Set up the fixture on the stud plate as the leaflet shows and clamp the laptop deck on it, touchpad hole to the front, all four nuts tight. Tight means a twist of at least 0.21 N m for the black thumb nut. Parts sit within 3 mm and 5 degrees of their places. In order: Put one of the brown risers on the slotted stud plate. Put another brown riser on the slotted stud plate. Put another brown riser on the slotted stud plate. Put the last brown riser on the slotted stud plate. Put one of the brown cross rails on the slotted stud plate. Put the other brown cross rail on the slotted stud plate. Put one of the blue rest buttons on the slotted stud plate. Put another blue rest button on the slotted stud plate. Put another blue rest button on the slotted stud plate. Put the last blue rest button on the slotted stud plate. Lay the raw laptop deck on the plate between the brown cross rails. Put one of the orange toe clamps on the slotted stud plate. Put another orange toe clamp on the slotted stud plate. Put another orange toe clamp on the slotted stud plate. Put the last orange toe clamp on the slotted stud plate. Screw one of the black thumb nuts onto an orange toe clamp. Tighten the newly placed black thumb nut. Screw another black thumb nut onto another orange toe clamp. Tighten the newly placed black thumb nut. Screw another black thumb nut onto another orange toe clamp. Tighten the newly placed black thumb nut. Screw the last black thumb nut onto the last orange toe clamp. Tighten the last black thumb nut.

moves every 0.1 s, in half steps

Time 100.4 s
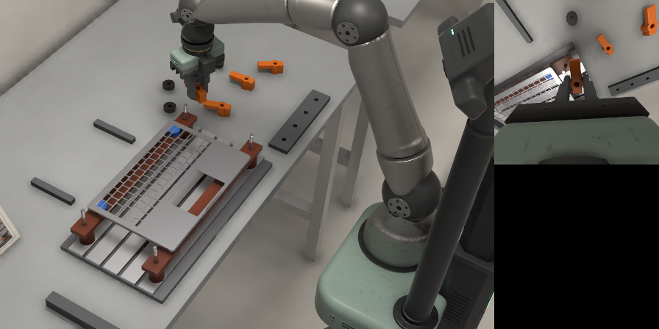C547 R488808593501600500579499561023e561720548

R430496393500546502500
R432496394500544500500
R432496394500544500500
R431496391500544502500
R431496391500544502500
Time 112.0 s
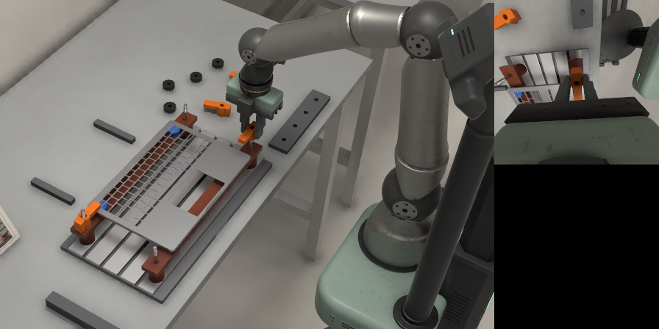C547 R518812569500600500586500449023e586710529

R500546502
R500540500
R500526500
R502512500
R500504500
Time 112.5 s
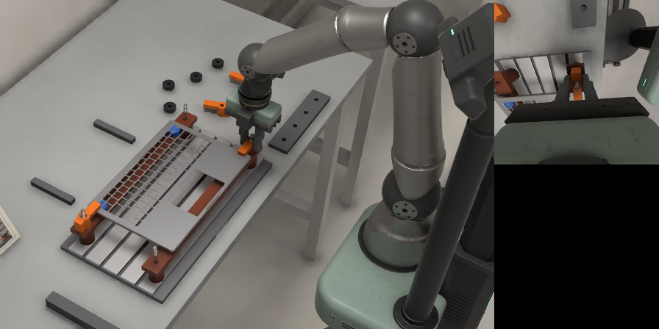C547 R518822569500600500586500449023e582711531

hold
R500500500
R500500500500500500517
hold
R500500500
hold
R500498500
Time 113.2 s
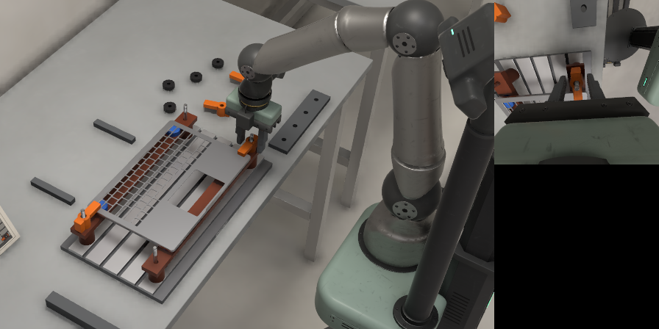C547 R518822569500600500586500449040e582711531

R500486500
R500470502500498500500
R500446515500490500500
R500430533500478500500
R497446569500456500500
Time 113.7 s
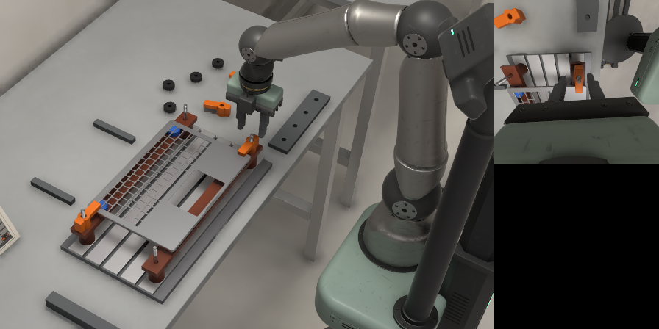C547 R518813571500600500589500454040e586710530

R495476602500434500500
R496500621500424500500
R498508621500420500500
R495512623500420500500
R495514623502420500500
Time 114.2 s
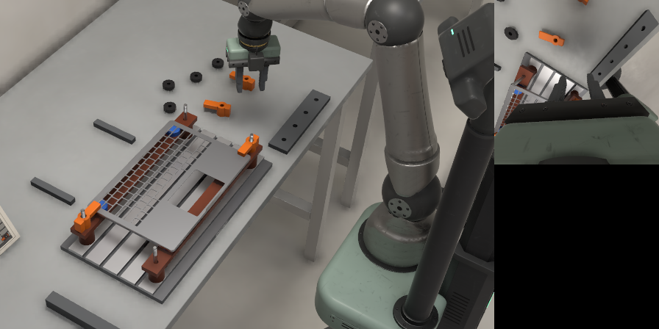C547 R517809604500600499597500526040e573714543

R496514621502420500500
R495516618502422500500
R495532608502430500500
R498550590502440500500
R497564561502458500500
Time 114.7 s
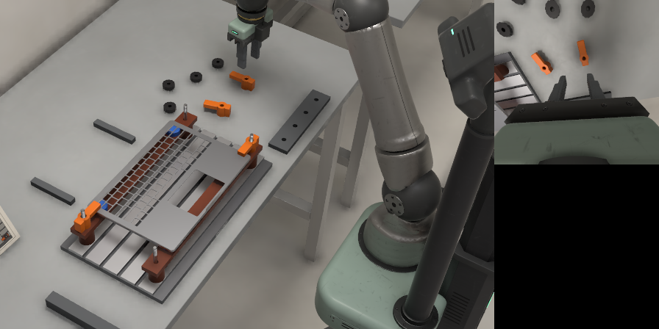C547 R517817634500600500558500581040e563725564

R497572534500476500500
R498564514500488500500
R499548506
R500526500
hold
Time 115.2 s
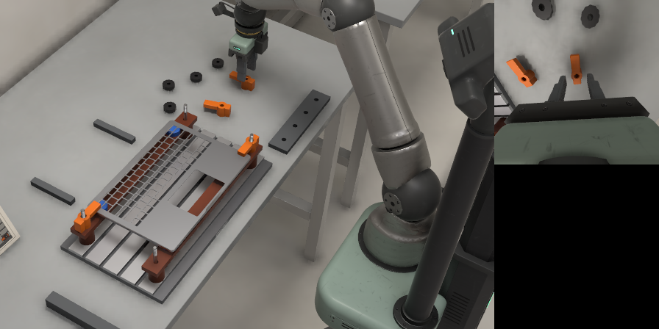C547 R516831639500600499548500588040e559731572

hold
hold
hold
R500512500
R500526500
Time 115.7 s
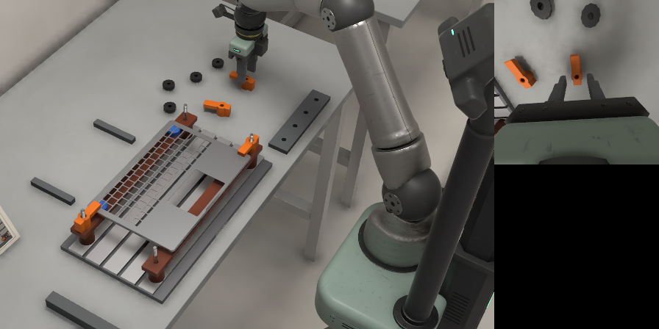C547 R516833639500600500548500588040e559732572

R500534500
R500534500
R500522500
R500506500500500500478
R500500500
